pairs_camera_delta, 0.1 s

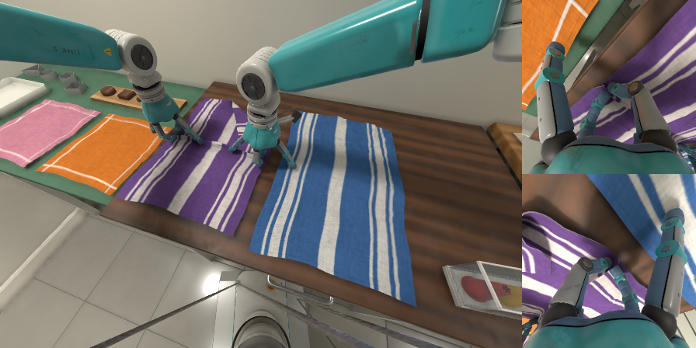R 2 -41 466, 0 56 83, -32 78 -53, 0, tips 0 -4 122, 86 0 117, 0 9 121, -88 0 116. L -252 -113 514, 1 57 82, 32 -78 53, 0, tips 0 6 120, 76 0 122, 0 -6 119, -85 0 117. Base. Head -1 56. Camera 1213, 0 -56 -83

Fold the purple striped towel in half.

R: position x=+0 y=+3 z=+2 rotation rx=-0.3 ry=+0.1 rz=+0.0 thumb thumb_x=+0 thumb_y=+26 thumb_z=-22 index index_x=-4 index_y=+0 index_z=+3 middle middle_x=+0 middle_y=-35 middle_z=-33 ring ring_x=+2 ring_y=+0 ring_z=+2 | L: position x=+0 y=+2 z=+2 rotation rx=-0.2 ry=+0.0 rz=+0.1 thumb thumb_x=+0 thumb_y=-23 thumb_z=-19 index index_x=-1 index_y=+0 index_z=+0 middle middle_x=+0 middle_y=+30 middle_z=-27 ring ring_x=-1 ring_y=+0 ring_z=+0 | base forward=+0 left=+0 turn_left=+0.0
